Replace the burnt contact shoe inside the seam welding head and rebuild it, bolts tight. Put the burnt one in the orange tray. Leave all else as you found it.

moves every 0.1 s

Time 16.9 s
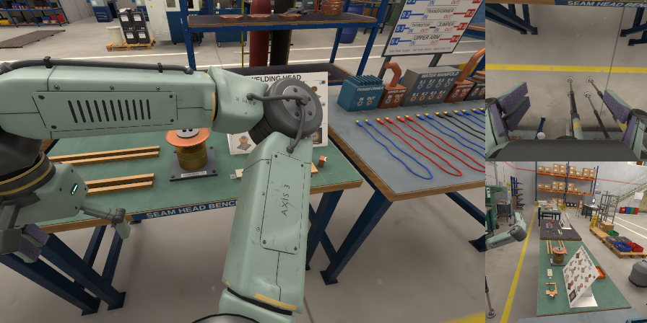C541 R434581290500600500598500519120e517541320 E488541

hold
R497499497498498502500
R493498491495496506500
R487495484491493511500
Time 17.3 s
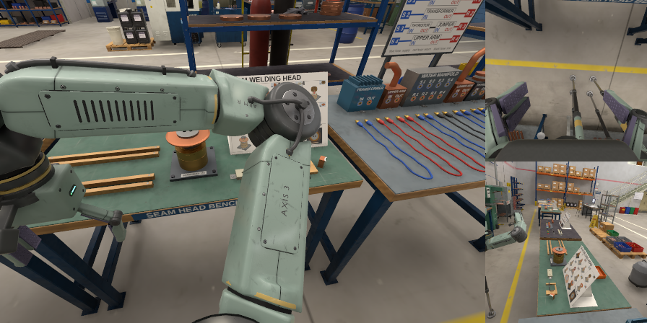C541 R432581287494600495597507523120e517543321 E488541

R482492477488489516500
R478484471483486522500
R476476466479485527500
R478467466476484531500
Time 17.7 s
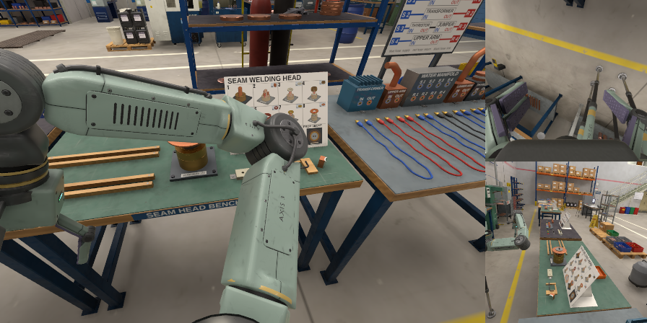C541 R423572274465588467582546535120e517559327 E488541

R482460468476485533500
R489454476476488533500e497564505
R495449483476489535500e495566500
R502446494476492536500
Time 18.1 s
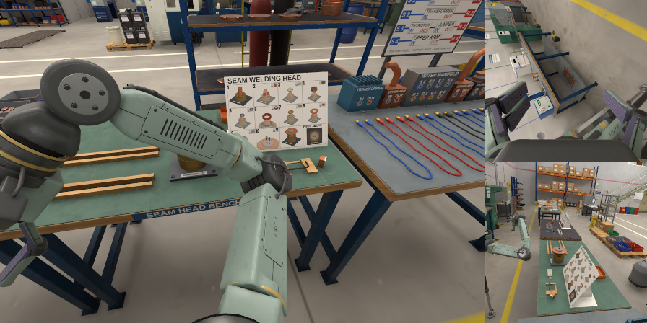C541 R419552265440546435541588524120e514585329 E488541

R507445504476495536500
R514445515476498536500
R519446524476501536500
R525449535476505537500
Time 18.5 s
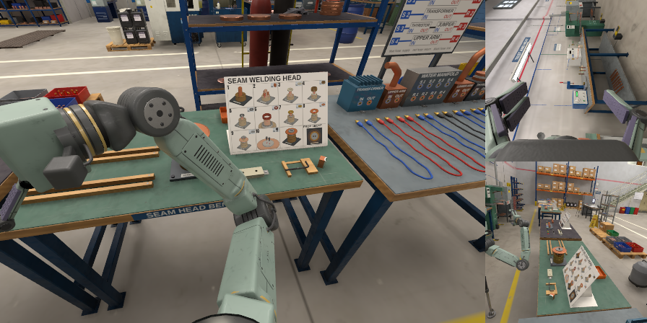C541 R426529272431487429490599492120e510614323 E488541

R531452544477508537500e487560470
R536460552478511535500e489552468
R540467556479514533500
R544475557481517531500
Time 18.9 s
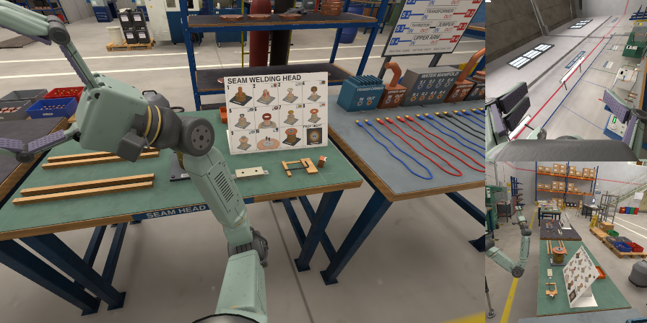C541 R442513294440436452441576472120e504636311 E488541

R548481558482520529500
R552486556483521527500
R555490554484523526500
R558494550486524525500
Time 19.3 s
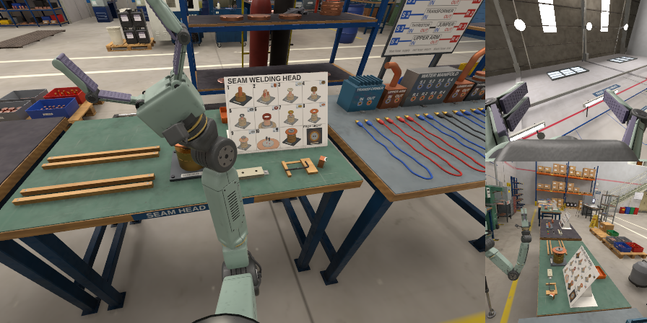C541 R464508317461409486411541483120e499648299 E488541

R563497546486526524500
R567500540486526523500
R570502534487527523500
R572504528488527522500
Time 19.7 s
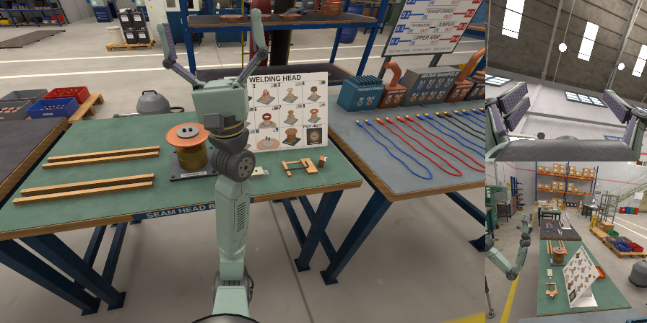C541 R493508333492401513402510515120e493653293 E488541

R573505521489527522500
R575507513489527522500
R575509507489526523500
R575512500489525523500
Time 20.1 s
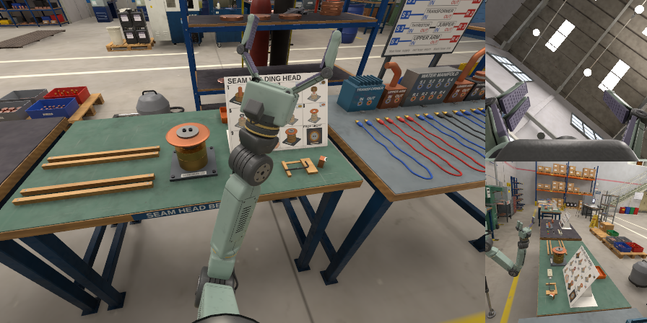C541 R524512338530408524415486551120e482651294 E488541

R575515494489524524500e464479514
R575520488489523525500e463474517
R572524484490522527500e465469519
R569529480490521528500e470467520
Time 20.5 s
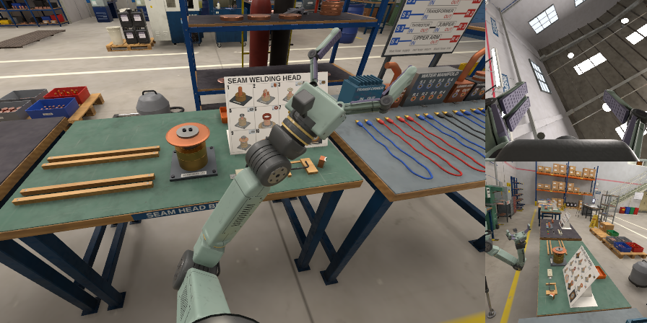C541 R555520332567428520445471578120e470642300 E488541

R566534476489520529500e474463522
R561541473489517531500e478462522
R556547471490515534500e483459523
R548554471490513536500e485455523
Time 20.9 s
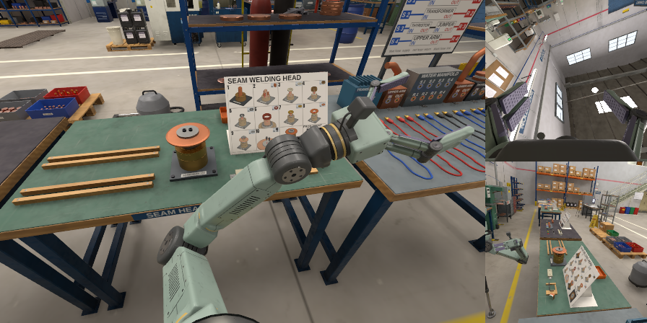C541 R580539321594468509480467592120e462628309 E488541

R539560472490510537500e487451522
R528566474491506539500
R517569478492502541500
R503570485494498543500
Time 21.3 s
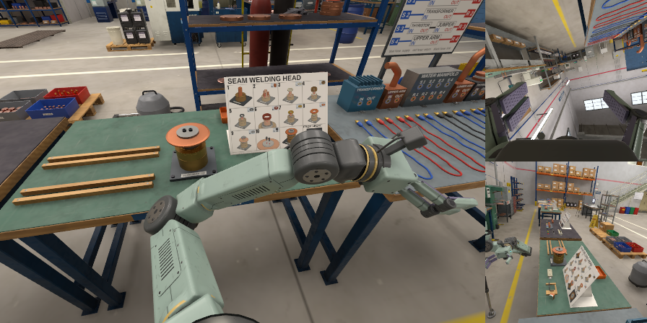C541 R590567311597524503503475597120e458608317 E488541

R490569492496495543500
R476565499498490543500
R465557505500486542500
R455543511503484540500
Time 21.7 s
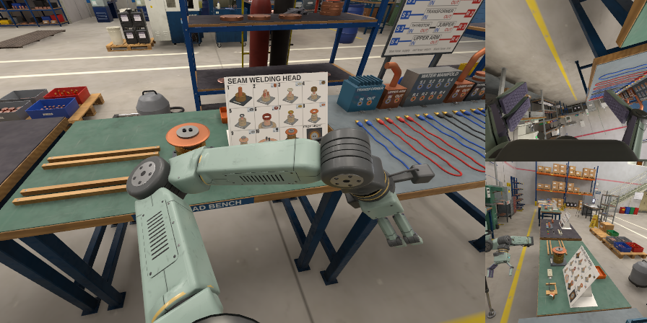C541 R579594311564575516501479598120e456581322 E488541

R447533515506481539500
R445520517509480536500
R447508517511481532500
R453499515511483526500
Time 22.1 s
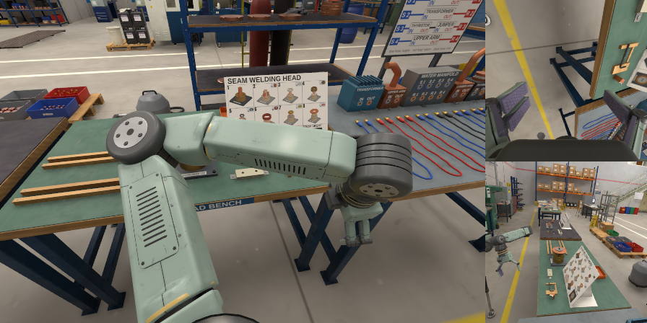C541 R556601319515591539488463592120e459554319 E488541

R462494512510486520500e512463491
R472492509508489515500
R482493505505493510500
R490495502503496506500
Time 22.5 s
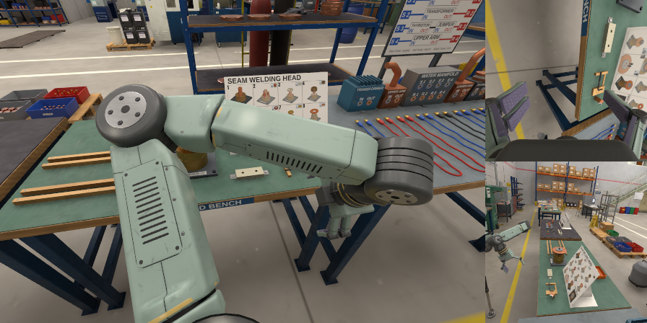C541 R545598322492587549484451585120e462541316 E488541

hold
hold
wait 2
E502500
E515499
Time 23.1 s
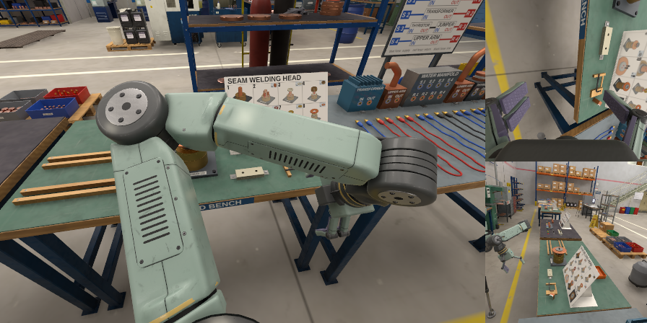C541 R545598322490586549484450585120e463540315 E489541

E530498
E536497
hold
hold
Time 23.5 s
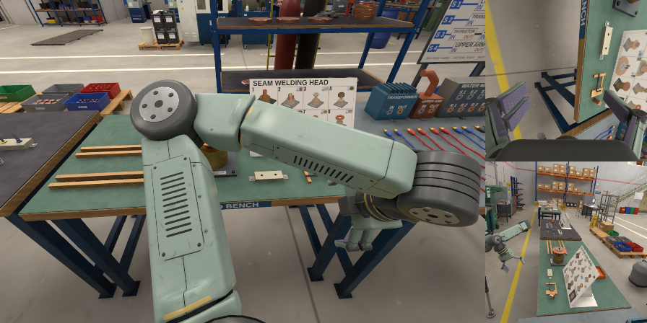C540 R556598316497586550494450586120e475540319 E496540

hold
hold
hold
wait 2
B502500500
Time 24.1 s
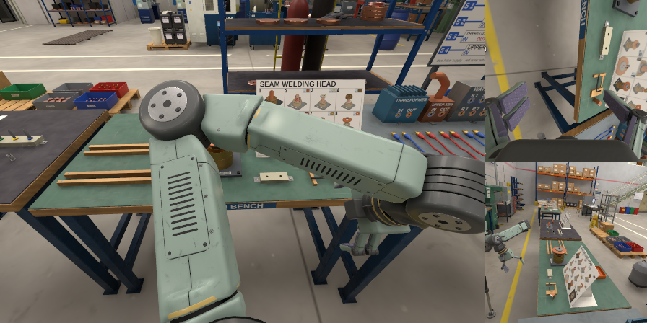C540 R558598315497586550496450586120e476540319 E496540

B509497500
B521494500
B535490500
B547487500
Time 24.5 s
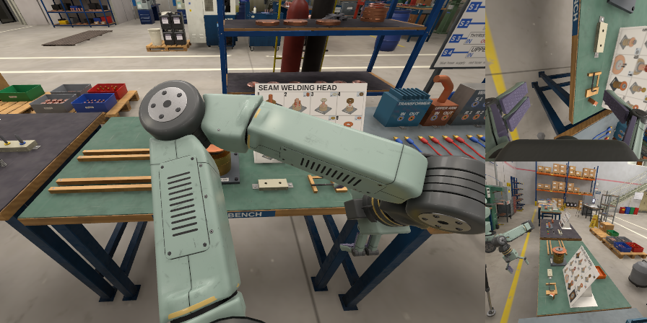C540 R558598315497586550496450586120e476540317 E496540

B554484500
B559483500
B559483500
B556484500
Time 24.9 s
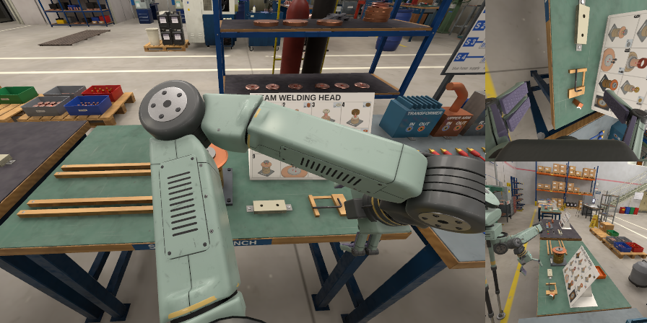C540 R558598315497587550496450586120e475540316 E496540

B551485500
B541488499
B528492499
B514496500
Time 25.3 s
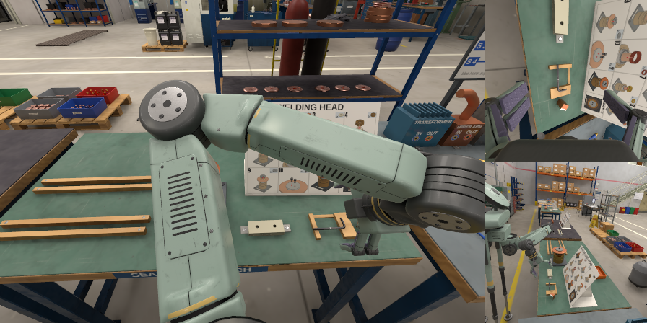C540 R558598315497587550496450587120e476540318 E496540

hold
hold
hold
R500501501
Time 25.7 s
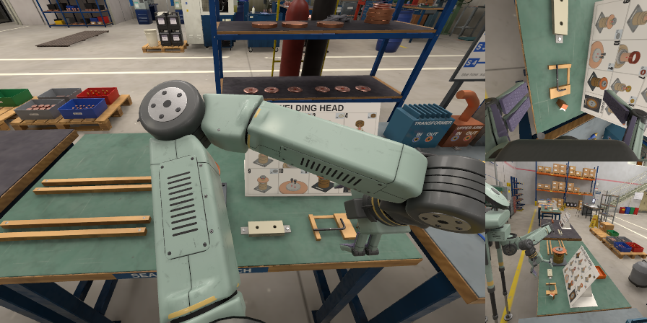C540 R558598315497586550496450586120e476540319 E496540

hold
hold
R500501500500500500460
R501509502500500500460
R501518504500501500460
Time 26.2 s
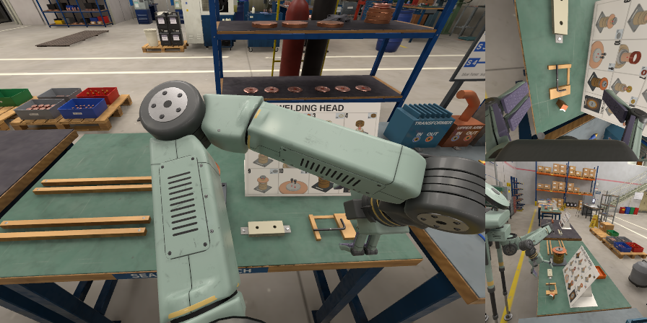C540 R558599315497586550496450586116e476541320 E496540

R501523505500501500460
R501523505500501500460
R502523505500501499460
R502524505500501499460
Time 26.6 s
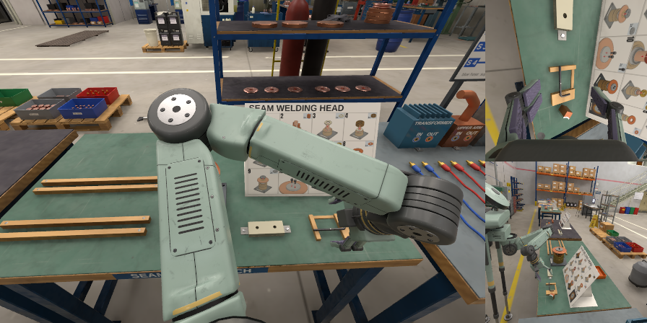C540 R558609317498586550497450586082e477545322 E496540

R501522504500501500460
R501519504500501500460
R501511502500500500460
R500504501500500500462
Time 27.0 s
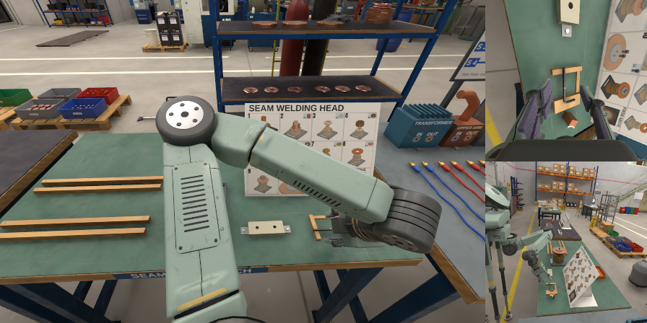C540 R559617319498586550498450586045e478548323 E496540

R500500500
hold
hold
hold
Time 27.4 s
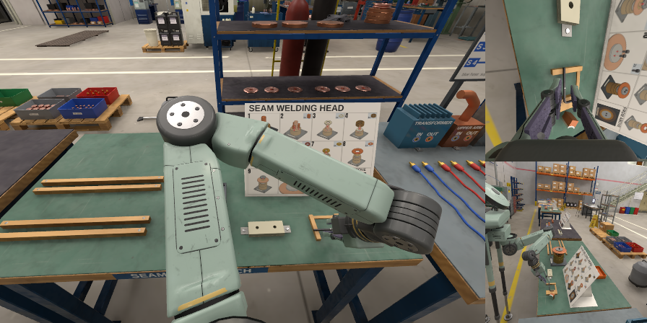C540 R559617319499586550498450586016e478548323 E496540

hold
R504512505
R508523510
R507525511499500500500
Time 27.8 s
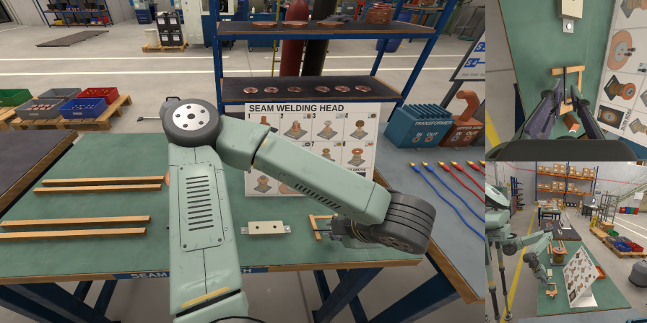C540 R561622321498586550498450586016e480550325 E496540

R503518509
R501510505
hold
hold
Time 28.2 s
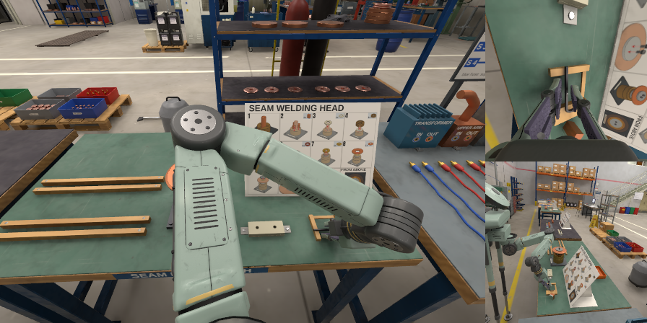C540 R562627324498587550498450587016e481553326 E496540

R499499499500500500484
hold
R500500500
hold
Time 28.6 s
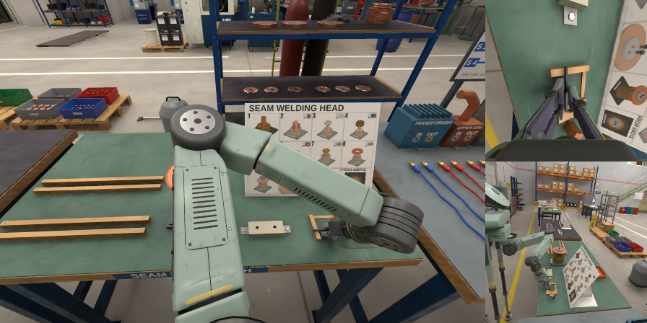C540 R561627323498587550498450587006e481553326 E496540

hold
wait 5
R500501500
hold
hold
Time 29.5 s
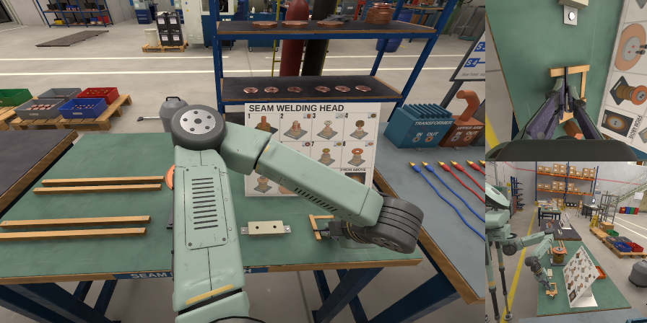C540 R561627323499587550498450587006e481553326 E496540

R499488499500500499500
R496474498498498498500
R484467499493493493500e465498488
R471467502488488488500e440510482
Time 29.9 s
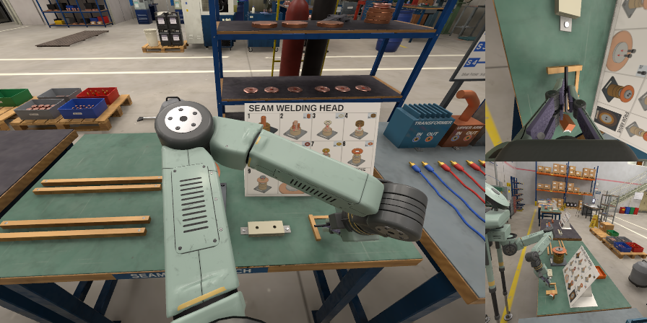C540 R558618323501589546492454589006e473551323 E496540

R461469504485484483500
R456469505483481481500
R454469505481480480500
R455469505481481480500
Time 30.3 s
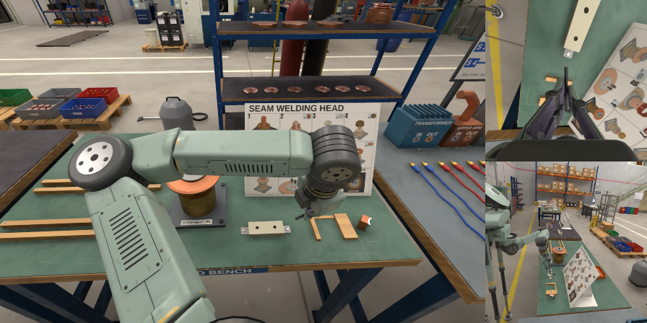C540 R541605325516595525460483590006e442561309 E496540

R455470505481481481500
R455471506481481481500e461536459
R453473507481481481500
R450474508481480480500
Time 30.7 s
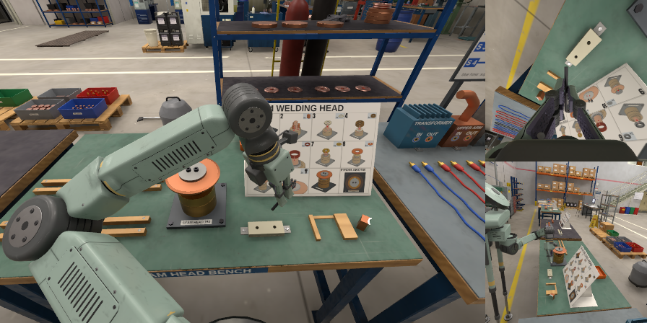C540 R522592327539592507437521575006e423576291 E496540

R450477509481481481500
R448479510481481481500
R446482512481481480500
R446483513482481480500
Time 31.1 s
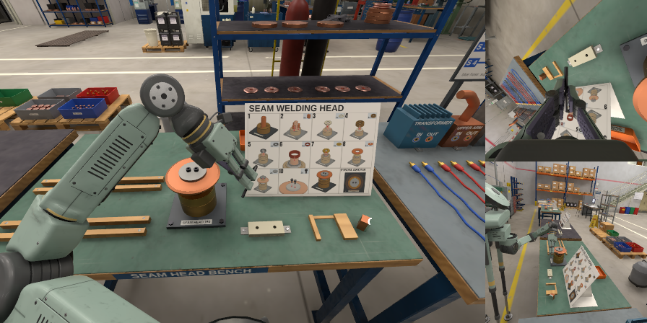C540 R500583331563577498432557545006e415588275 E496540

R445484514482480481500
R445486513482481482500
R450492512484484483500
R456498510487487486500
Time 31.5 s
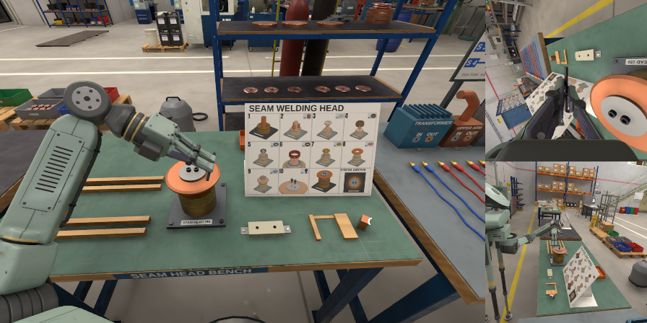C540 R478577337582557500443582510006e413595264 E496540

R467507506491491491500
R479513502496495496500
R492511501
hold
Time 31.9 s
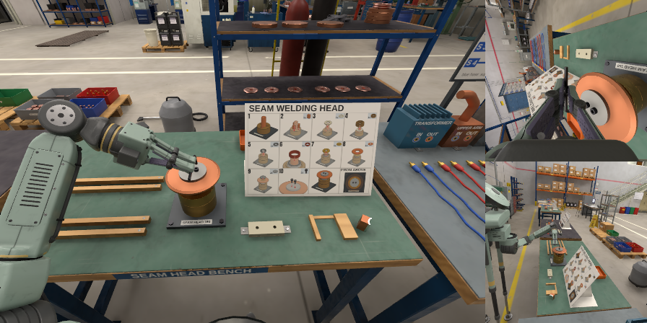C540 R468581339587549503451587498006e413599260 E496540

R500501500
hold
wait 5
R499501500499500500500
R498503500
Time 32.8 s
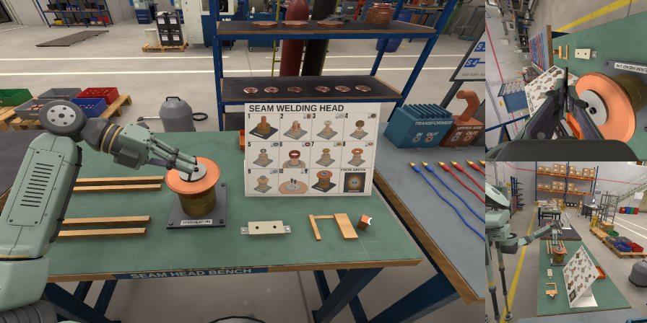C540 R467581339587550503450587498006e413599260 E496540

R498505500
R499506500
R500504500
R500503500
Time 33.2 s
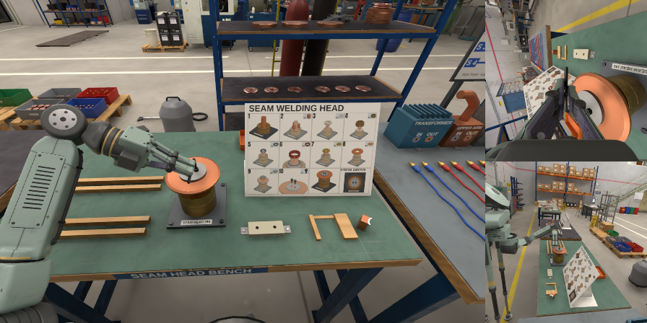C540 R467583339587550502450587498006e413600260 E496540

R500502500
R500502500
hold
R500501500
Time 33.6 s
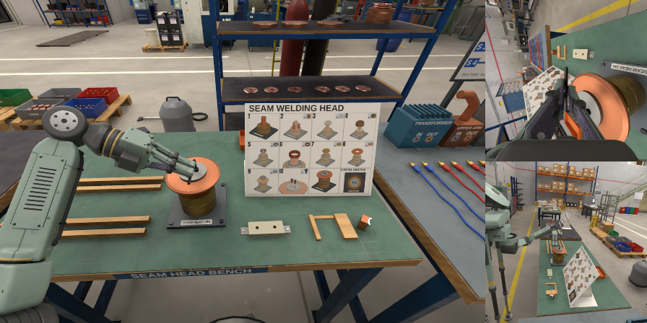C540 R467584339587550502450587498006e413601260 E496540

R500502500
hold
R500503500
R500503500
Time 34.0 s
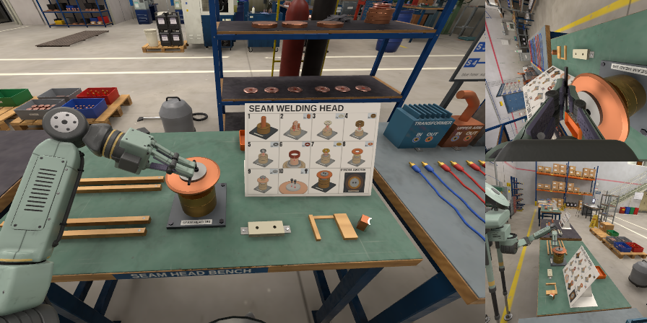C540 R467585339587550503450587498006e413601260 E496540

R500503500
hold
hold
R500500500500500500514
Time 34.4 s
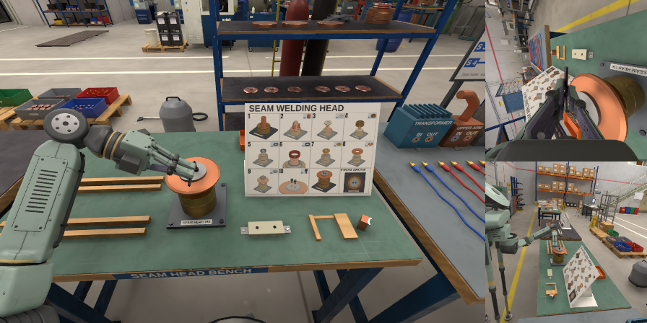C540 R467586338587550502450587498006e413602259 E496540

hold
hold
hold
hold
